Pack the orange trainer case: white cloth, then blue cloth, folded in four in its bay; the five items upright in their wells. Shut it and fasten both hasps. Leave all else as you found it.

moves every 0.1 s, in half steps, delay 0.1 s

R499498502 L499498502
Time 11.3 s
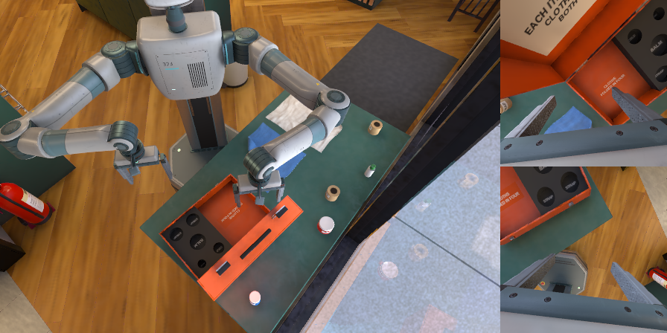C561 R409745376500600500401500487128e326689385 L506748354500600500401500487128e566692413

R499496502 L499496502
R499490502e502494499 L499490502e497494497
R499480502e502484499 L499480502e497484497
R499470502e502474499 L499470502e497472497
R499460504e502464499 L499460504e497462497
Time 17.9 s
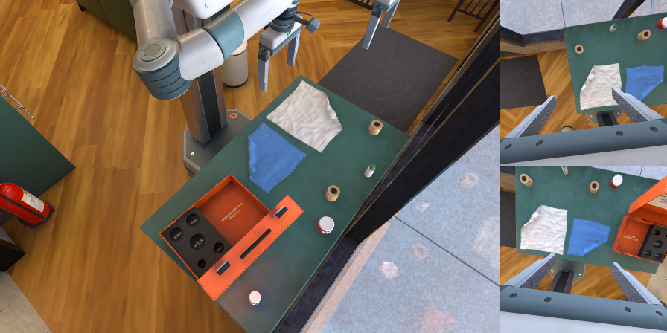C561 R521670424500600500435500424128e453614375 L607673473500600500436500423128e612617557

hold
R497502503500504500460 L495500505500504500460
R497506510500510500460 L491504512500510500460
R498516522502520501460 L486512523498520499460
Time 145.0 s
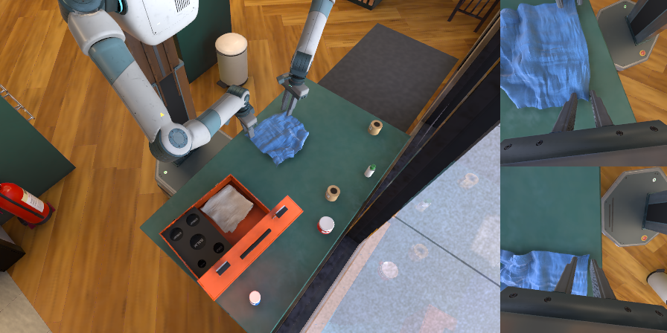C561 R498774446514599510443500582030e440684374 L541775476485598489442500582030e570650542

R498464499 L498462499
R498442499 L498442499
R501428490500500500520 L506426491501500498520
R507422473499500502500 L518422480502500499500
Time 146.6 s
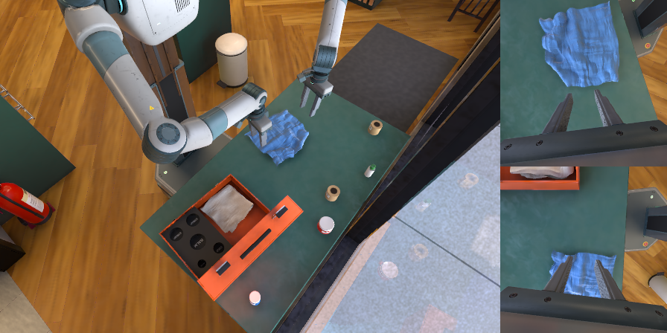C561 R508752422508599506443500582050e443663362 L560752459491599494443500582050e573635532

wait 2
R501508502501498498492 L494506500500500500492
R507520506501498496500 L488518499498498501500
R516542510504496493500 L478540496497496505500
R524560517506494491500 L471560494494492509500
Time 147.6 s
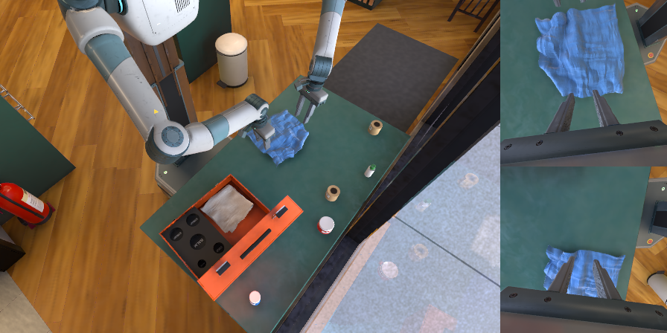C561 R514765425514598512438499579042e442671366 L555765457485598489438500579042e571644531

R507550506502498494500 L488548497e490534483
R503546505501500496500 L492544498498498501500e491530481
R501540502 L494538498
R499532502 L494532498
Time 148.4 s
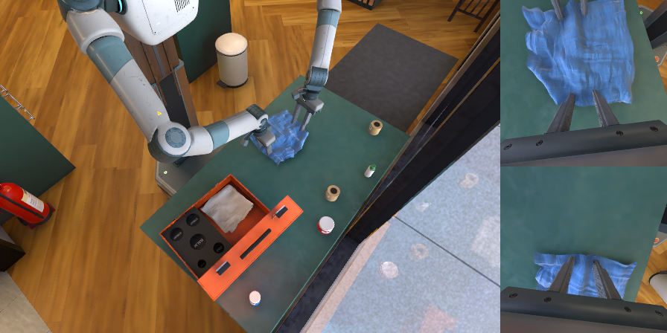C561 R516776427517598513437500578033e441678371 L553776456483598486437500578033e569652528

R496506499500500500490 L498506501500500500490
R497506497500500500490 L498506501500500500490
R497506497500500500490 L499506502500500500490
R497506497500500500490 L499506502500500500490
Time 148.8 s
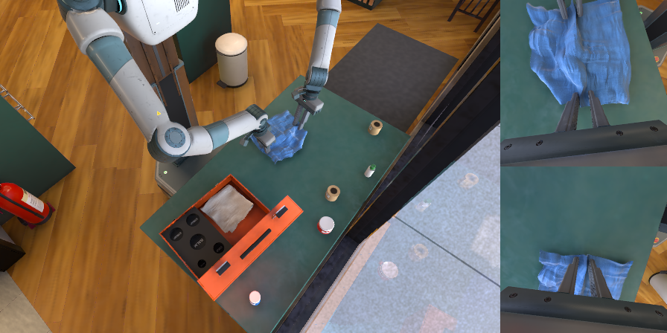C561 R515776427517598514437500578013e441678371 L552776456483598486437500578013e569652528

R496506499500500500493 L499506502500500500494
R496506499500500500493 L499506502500500500494
hold
hold
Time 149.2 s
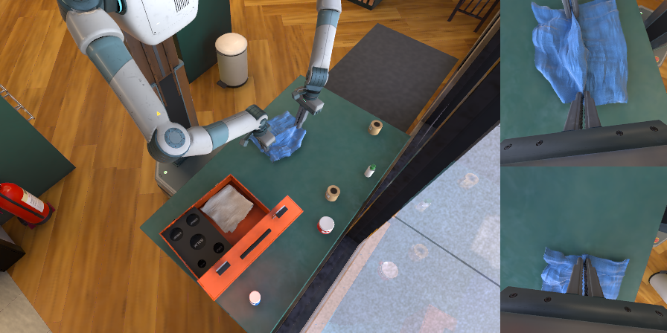C561 R516776427517598514437500578005e441678371 L553776456483598486437500578006e569652528

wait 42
R496496501500502500500 L497494503500502500500
R492482506500504500500 L497478505500506500500
R486454513500508500500 L497448505500510500495
R481422524500514500500 L495416505500514500500
R474400536500518500495 L490394508500520500500e517432521
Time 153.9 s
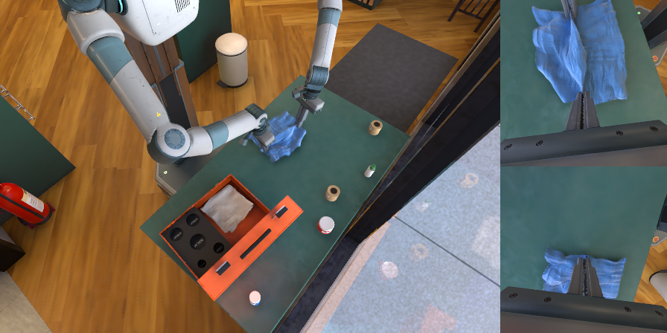C561 R515774427517598514439500579003e441678370 L553774457482597486439500579003e570651529

R466390549499524502500e509468484 L485388510502528501500
R461398560501532502500e512480495 L482398512502536501500
R458408570503540503500e515494506 L482414512504542501500
R454420579505546503500 L482426512506546502500
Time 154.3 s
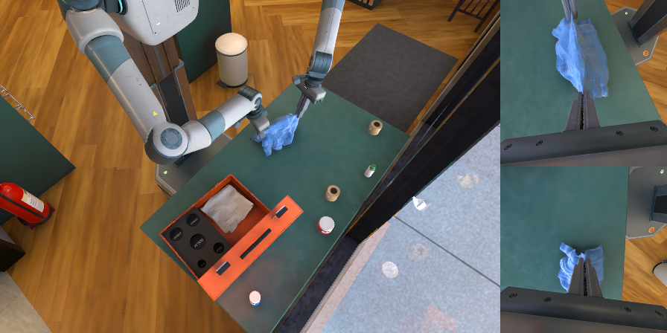C561 R510756435519598511451500587002e441673367 L551756458481598490452500588003e573638533

R450428584505546503500 L480432511506548502500
R453434583504544501500 L480436511506546502500
R457440575504540501500 L480442511504540501500
R465454559502532501500 L485454508504532501500
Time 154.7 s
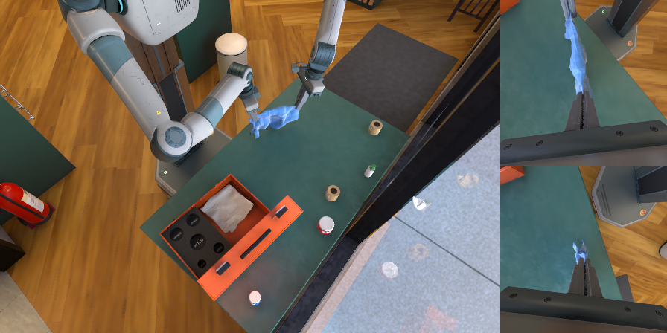C561 R504746447519598509471497596002e444676370 L549746460478598497473497596003e573633532

R475468539502524501500 L488470505504522501500
R486490513504512501500 L493490494504514501500
R494512490506506502500 L497512481506508500500
R499534465508500502500 L500534461508504500500
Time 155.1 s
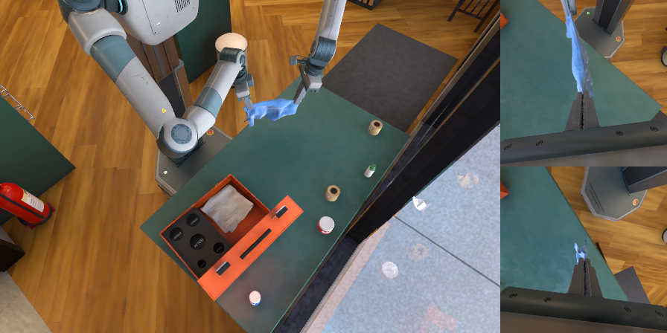C561 R499740454520598508486495599002e445679374 L547741461478597502489495599003e573630530

R502552445512498501500 L503552443510502501500e486538407
R504562431514498502500 L506562431513502499500
R506568425515498500500 L505566427513502499500
R506568423515498500500e436498460 L506568423513504499500
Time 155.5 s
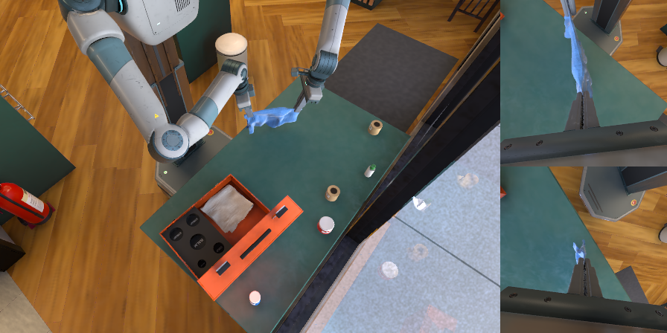C561 R500747448519597513486490598002e438680370 L548748453477597507490490599003e572635519

R507568421513498499500 L507568421511504499500
R508568417510498501500 L508566417510502501500
R508566415510498501500 L508566417510502501500
R508562417508498500500 L505560419508502500500
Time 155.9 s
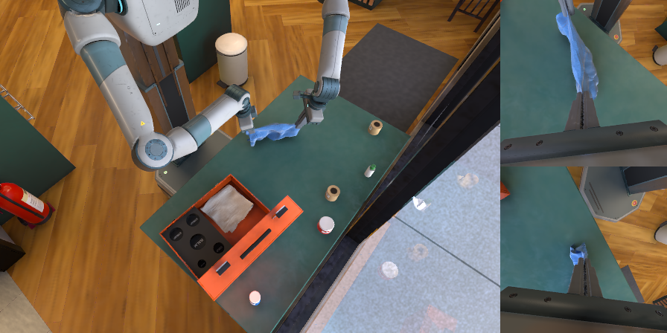C561 R502758435518596520484483597002e429680364 L550759441476596515492483598003e566645501

R507554421508498500500 L505556421507502498500
R506548423 L506548425505502497500
R505542427504500499500 L507544427
R505536437 L506534439502502499500
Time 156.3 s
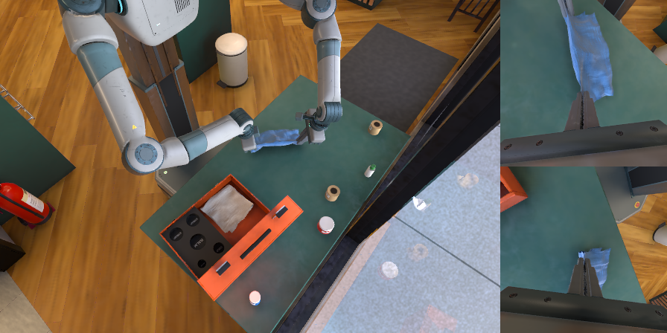C561 R503769421517595525483478596002e422680361 L551769426476595520493478597003e552658481

R505528452502500501500 L504526454
R503516472502500501500 L501514471
hold
hold
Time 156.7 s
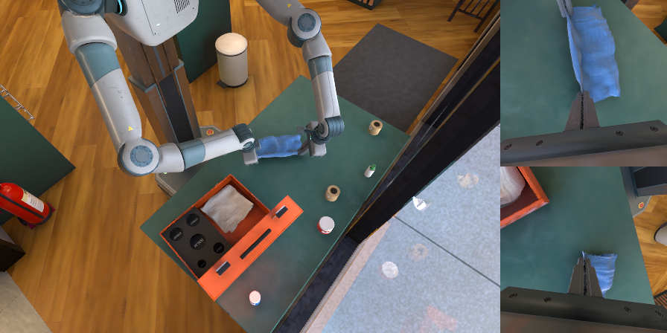C561 R504773413517595526483477596002e421680360 L552773419476595521493477597003e544664473

hold
L497498503
hold
hold
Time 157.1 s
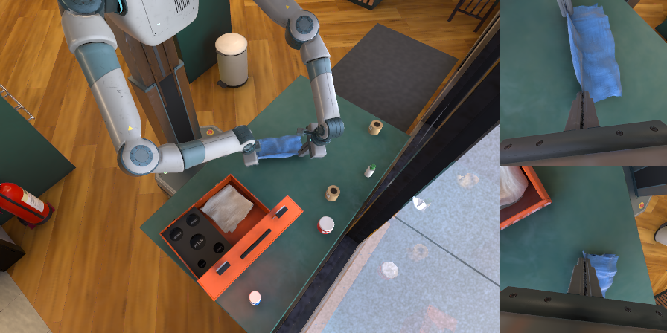C561 R504773412517595526483476596002e421680360 L552774418477595521494477597003e543664472

hold
L498498506
hold
hold
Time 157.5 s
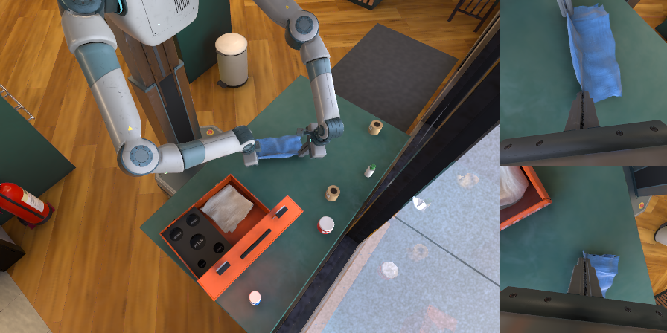C561 R504773412517595527483476596002e421680360 L552774418477595521494477597003e543664472

hold
hold
R498498501500500500527 L497498503500500500527
hold
hold
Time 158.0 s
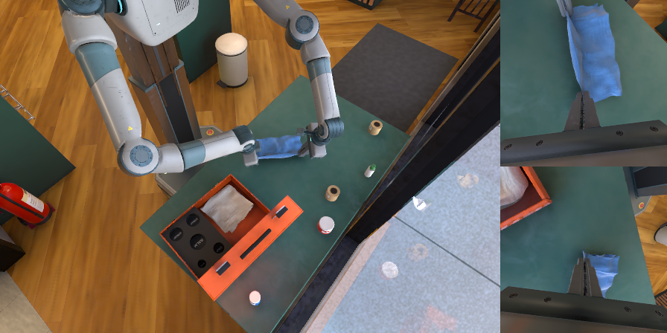C561 R504773412517595527483476596027e420680360 L552774418477595521494477597029e543664472

hold
R500494500 L498490501
R501484498498500499500 L498478499498498499500e507484498
R502464494494500498500 L499460498496498499500
R503442490492502498500 L499440498492498500500
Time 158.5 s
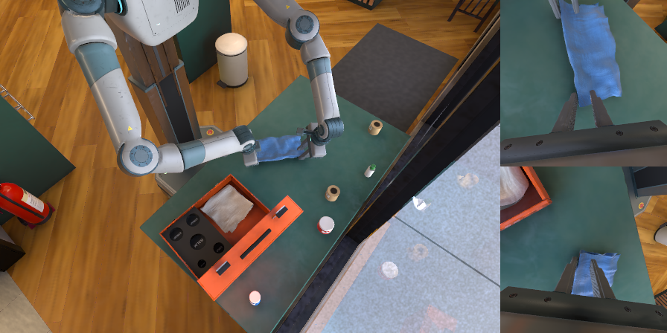C561 R504773412517595526483476596029e420680360 L552773418477595521493477597030e543663473

R507436489490496497500 L495434505490490499500
R510444492491486495500 L489442518488478499500
R513460497491472495500 L483460533488466499500e565452573
R514472502491464494500 L477472546488458499500e563458588
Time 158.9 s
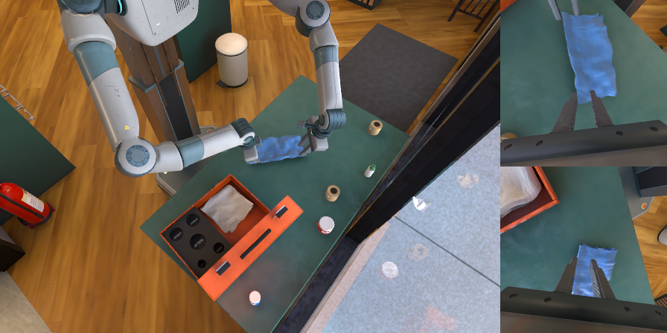C561 R505764410518596522481481596029e421675357 L552764418477596516489481598030e552655479

R514476502492458492500 L473480555488454499500e558462590
R514480502492456492500 L472480559488452499500
R516480502490454491500e530472498 L471482561488452499500
R517482505490454491500e534472499 L471482561488452499500
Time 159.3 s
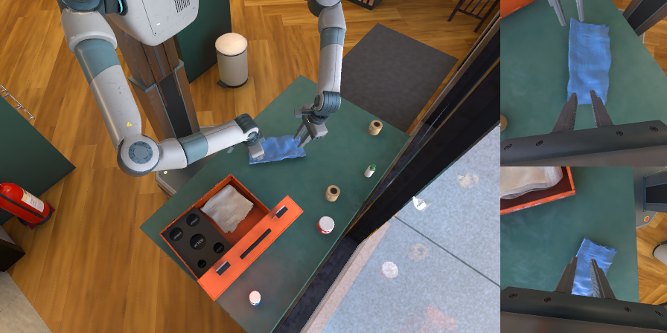C561 R508760410518596522461486591029e424671356 L548761425476597503466488593030e562647494

R520482503490454489500 L471482561490452499500
R517486505492454492500 L471482561490452499500
R520486503492454492500 L470482558490452499500
R520488503492454492500 L467484553488452499500
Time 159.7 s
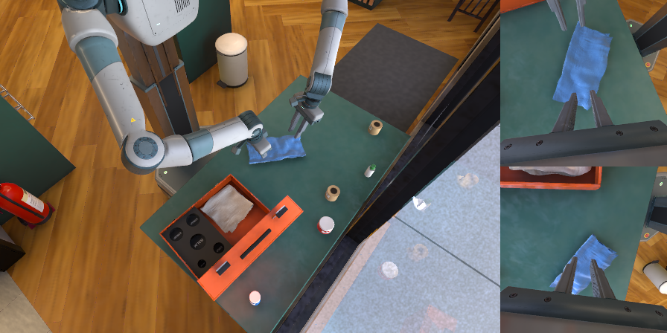C561 R511758411517596521438494578029e429667356 L544758435478597491442495581030e569642509

R522490504494454490531 L465488544489450501531e513488559
R524492504498454493500 L464494534489450501500e507502550
R526494503503454495500 L465496524491450502500
R526496503505452497500 L467500516493452502500
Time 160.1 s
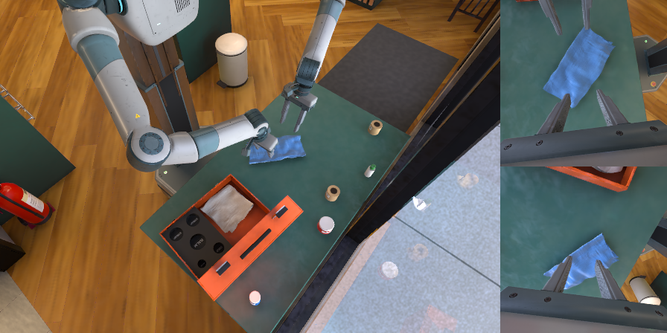C561 R514756411516596522420499560061e433665357 L539756442483596479422500563061e571639520

R528498503507452498500 L468500510493452502500
R528502503507452498500 L469502506493450502500
R530504504507454498500 L468502504493450502500
R530504504505454497500 L466504501493450502500
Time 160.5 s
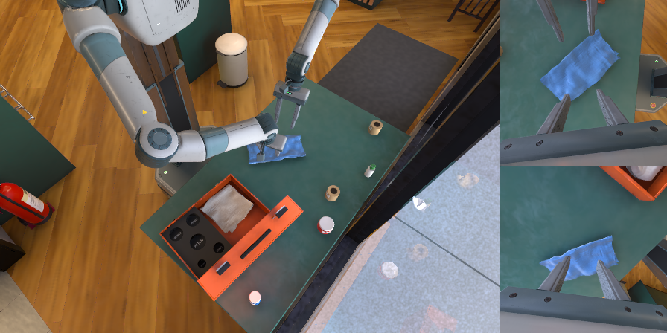C561 R520756412509595530406498534060e440664361 L534757444490595471407501537061e571647529

R528504503505454497500 L465504499493450502500
R529506501505452497500 L465506499493450502500
R527506501507454498500 L467504499493452502500
R525506500505458497500 L469504498494456500500e481554507
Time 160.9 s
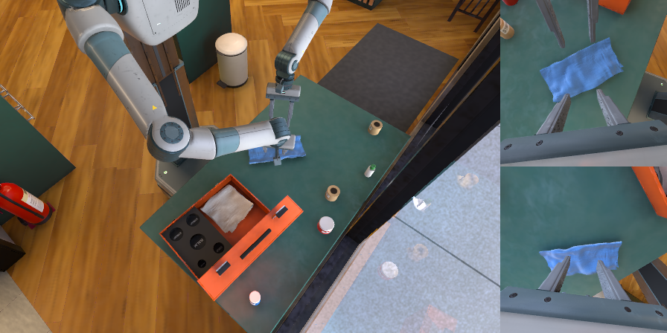C561 R524757412503594534401499512060e446665365 L529758444496594467401501514061e569654532

R520502501504466499500 L473502499494462500500e484544504
R515500500502474499500 L478502498496472501500
R508500500502484499500 L485502500498482501500
hold
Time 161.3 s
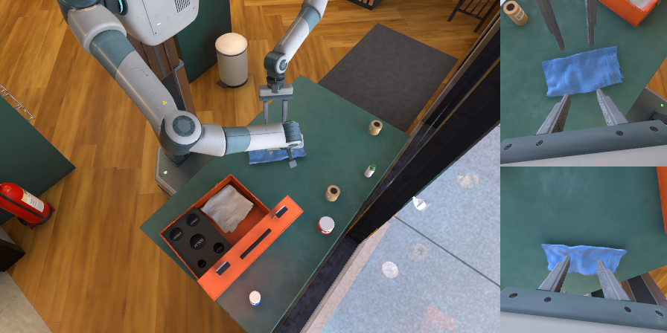C561 R528758412496593536400499492060e452666371 L525758444503593464400500492061e566662534

hold
hold
hold
hold
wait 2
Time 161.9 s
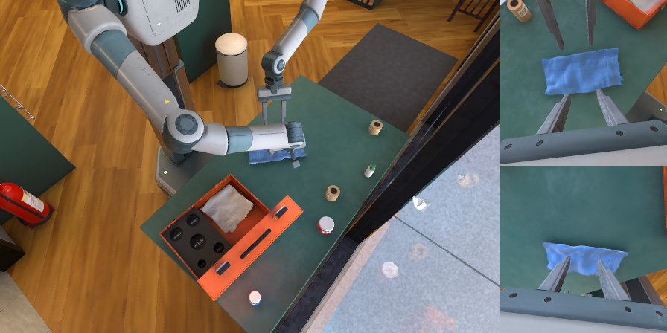C561 R529759412496593537401500488060e453666372 L525759444504593463401500488061e565663534

L498498499
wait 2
R496506499500498500500 L497506489
R496518499502498501500 L498514477498500499500
R496538499504498501500 L501532457496498499500
R496554499508498500500 L504544441492498498500
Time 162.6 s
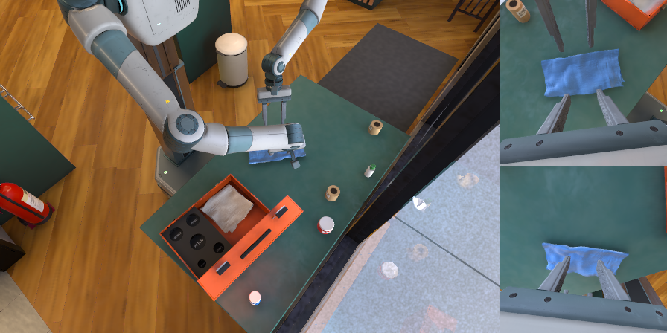C561 R529760412495593537401500487060e454666372 L525760442504593463401500488061e565664533

R496558501 L502552440
R496554501 L500554452494498498500
R498548501 L500550469
R498544501 L500550485
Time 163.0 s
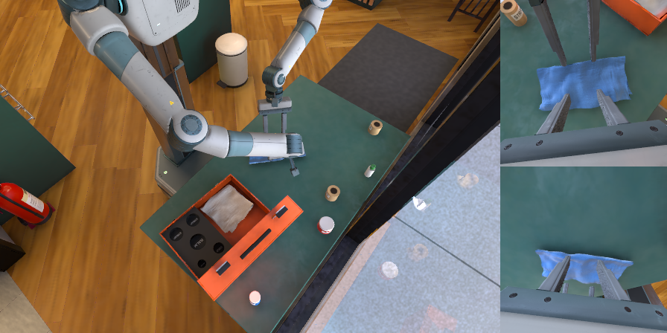C561 R529770412494591541401500487060e455673378 L526770433505592460401500487061e561671526

R497540503 L500544494e485522486
R497534503 L499538498
L496524499
R498510499 L498512499
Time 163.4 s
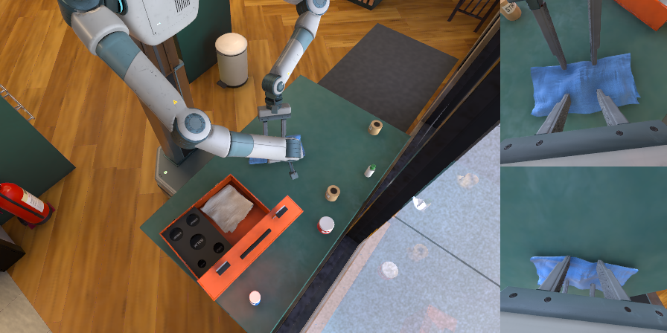C561 R529776412494591540401500487060e456676381 L526776432505591459401500487061e559674525

hold
R498504501500500500490 L498508501502500501490
R498504501500500500490 L498508501502500501490
R498504501500500500490 L498508501502500501490
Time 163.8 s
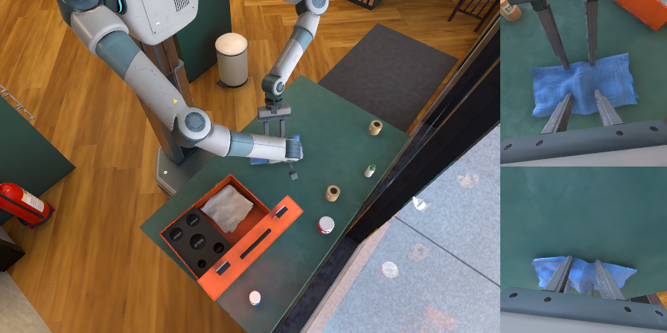C561 R528776412495591540401500487051e456676382 L526776432505591459401500487051e559674524

R498504501500500500490 L498508501500500500490
R498504501500500500490 L499508504500500500490
R498504501500500500490 L499508504500500500490
R498504501500500500490 L499508504502500501490
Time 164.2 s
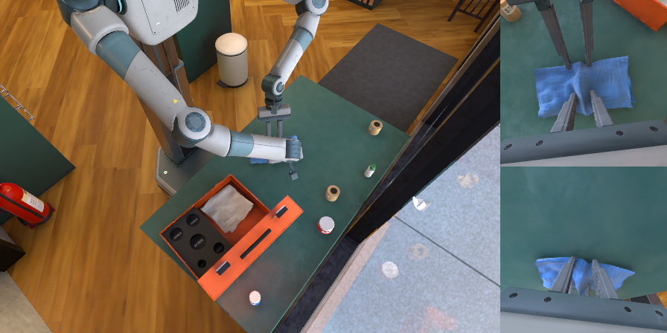C561 R529776412495591540401500487032e456676382 L526775432505591459401500487031e559675525

R498504501500500500490 L499508504502500501490
R498504501500500500490 L499508504502500501490
R498504501500500500490 L499508504502500501490
R498504501500500500490 L499508504502500501494
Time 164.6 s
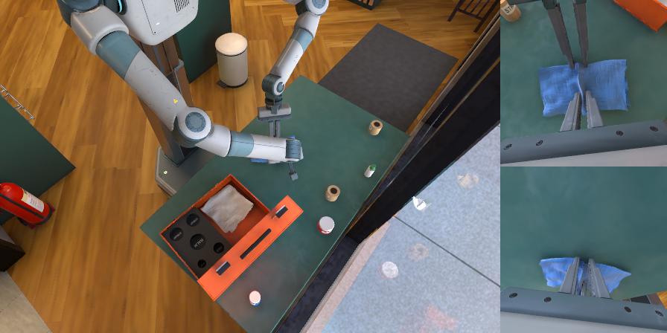C561 R529776412494591541401500487013e456676382 L526776432505591459401500487012e559675525

R495504503500500500494 L499508504502500501494
R495504503500500500495 L499508504502500501494
hold
hold
hold
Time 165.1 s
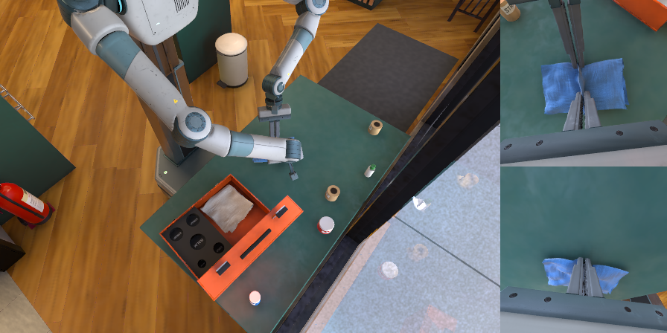C561 R529776412495591541401500487004e456676382 L526776432505591459401499487006e559674525

L499508504501498498490
hold
hold
L497508503502500501500
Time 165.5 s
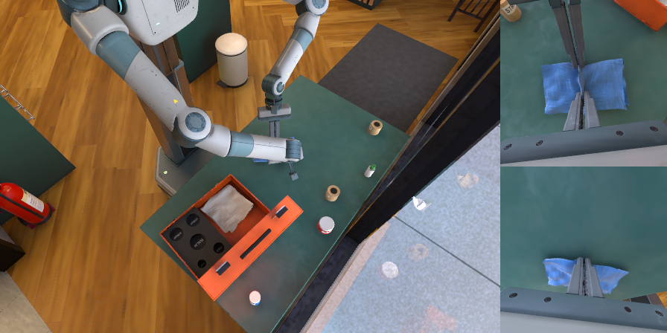C561 R529776412495591541401500487004e456676382 L526775432506591459401500486005e559675525

hold
hold
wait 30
R494490500 L498496501
R492474498500502500500 L496482499502504501500
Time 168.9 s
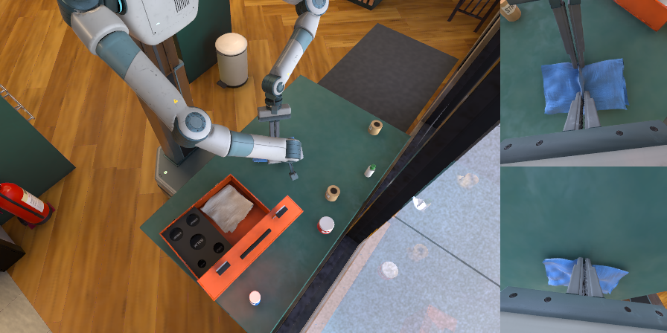C561 R529776412494591541401500487004e456676382 L526775432505591459401500487005e559675525

R490444491500506500500 L495452495500506500500
R488414484498510499500 L493418488500510500500e526446486
R481394478500512500500 L491396481500512500500e532432482
R476386475500514500500 L486386475500514500500e531424471
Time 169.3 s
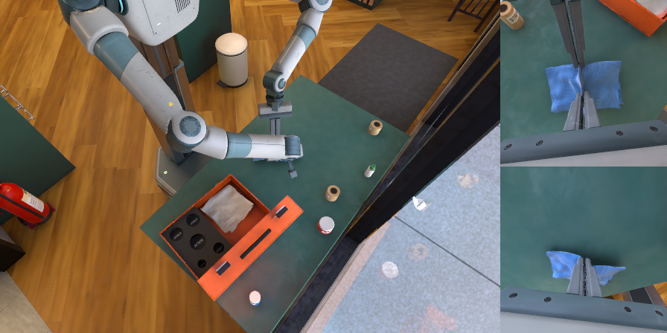C561 R527766410496592540400500491004e452670373 L525766430503591459400500491005e562668524

R468390464500520500500 L483390464501518498500
R461396452501524498500 L479396449501524498500
R451410437501534498500 L471408430501534496500
R442420424501542496500 L464416410499542496500
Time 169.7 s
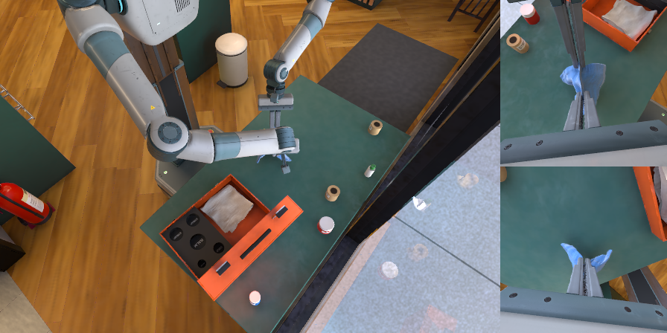C561 R523751405501592540400501501004e445663363 L523751424500591459400500500005e566660520

R433432411499548496500e385452421 L458426395500546494500
R427438404500550494500 L455434384498548493500e483432379
R425444401500550494500 L452440379498550493500e474432375
R424446399500550494500 L452444379496550493500e465438377
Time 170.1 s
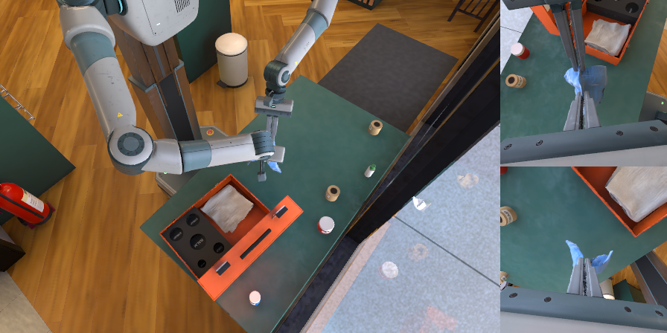C561 R512739388515592537405504530004e421653347 L516739405492591460404504528005e565646499

R426452397500550494500 L452450379496548493500e458444381
R429460394500550494500 L453460382496544493500
R435468394498544493500 L457470383496534493500
R439476395496536493500 L460480386494526492500
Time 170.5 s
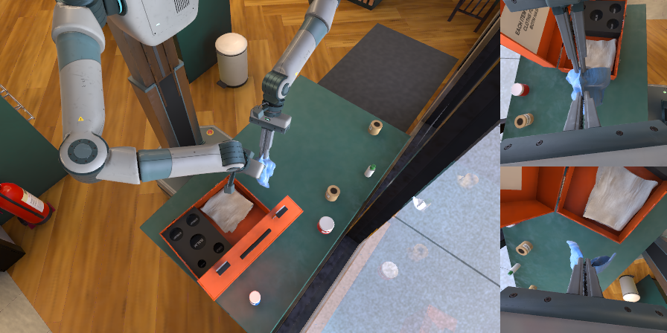C561 R502733374527591531415507552004e405649342 L510732388486591461413507549005e560639485

R442486393493530494500 L462488386491520494500
R446492392493526494500 L464494389491516494500
R449498391493526494500 L463498391491514494500e426518414
R449502389494526492500 L464500389492514492500e420516414
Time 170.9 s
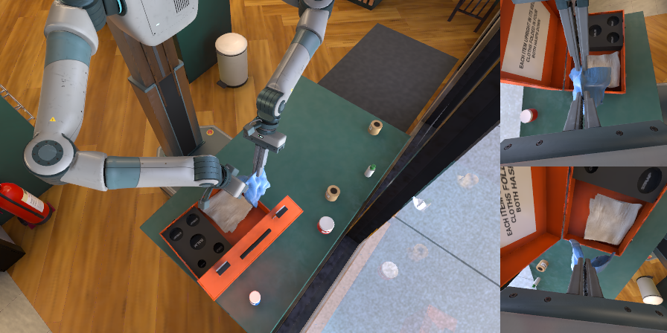C561 R493730356535591523425512565004e389646340 L504731369485590460420512558005e550639470

R451504391494524492500 L465502393492514492500
R453502396494522492500 L465502399494514492500
R463500415493518494500 L472502420495510495500
R472500441495514497500 L480500443495508495500
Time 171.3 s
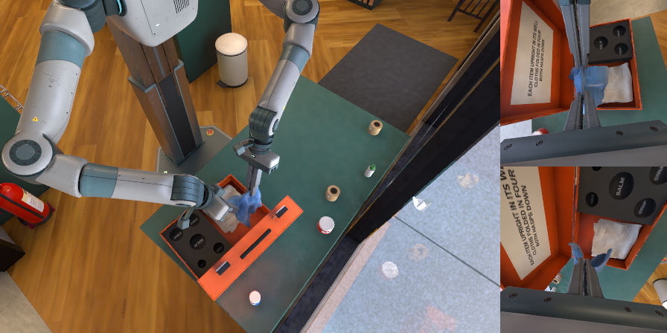C561 R485731338541590516435517574004e378645340 L498731352485590459425517564005e538641457

R484500469 L490500468
L497498489
R497498497498502499500
hold
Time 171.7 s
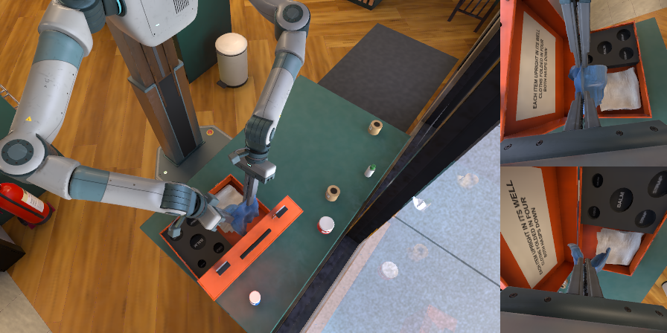C561 R482732332543589513439519577004e374645340 L497732346485589457427519565005e531644452

hold
R499498502
hold
hold
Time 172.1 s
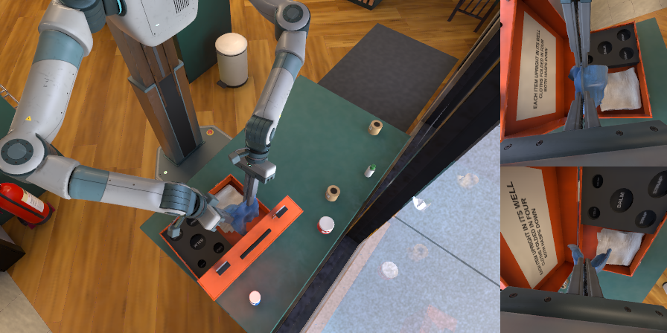C561 R482732332543589512439519577004e374645341 L497732346485589457427519565005e531644452

hold
hold
hold
hold
hold
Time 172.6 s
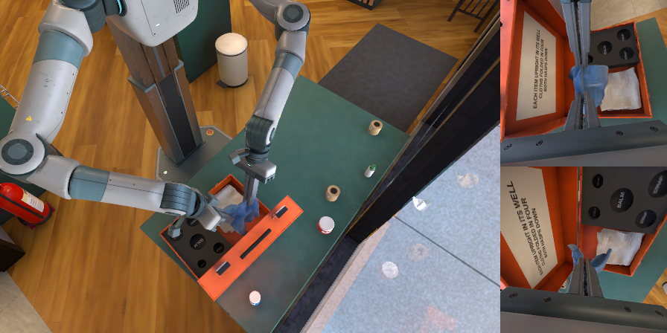C561 R482732332543589512439519577004e374645341 L497732346485589457427519565005e531644452

R497496503 L498498506
R491498512499500502500e502494499 L490498514501502502500
R479498525501500502500 L478500527
R455502552505498505500 L455500552505504505500
R432504575508496508500 L434504577509506506500e521492516
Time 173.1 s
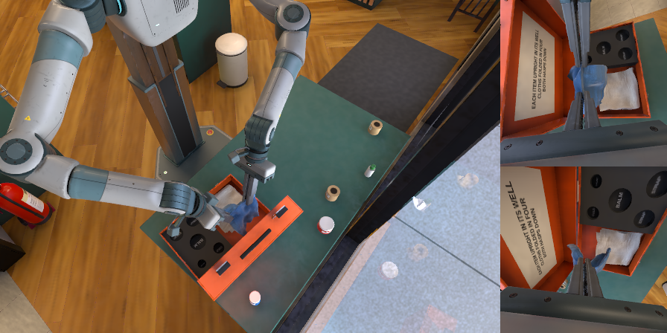C561 R481732333543590512439519577004e373644340 L496732347485589458427518566005e532644453

R411506598510494511500 L413504599512508509500e522492516
R402506610511492511500 L401506612513508512500e524492519
R396508617513492512500 L395508619513508512500
R394508618513492512500 L395508621513508512500
